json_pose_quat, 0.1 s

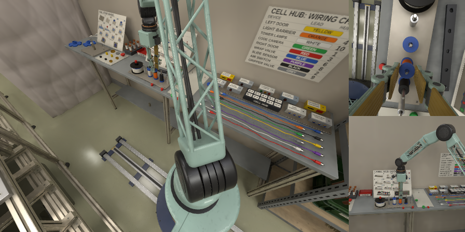R 650 -470 107, 0 0 -100, 1 -100 0, 35. Base. Camera 25 148 612, 37 -51 -77, -81 -59 0
{"arm": {"position": [0.650, -0.470, 0.107], "rotation": [0.001, -1.000, -0.007, 0.002], "gripper": 0.035}, "base": [0.000, 0.000, 0.000]}

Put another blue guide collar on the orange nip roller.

{"arm": {"position": [0.650, -0.470, 0.095], "rotation": [-0.002, -1.000, -0.006, 0.000], "gripper": 0.024}}
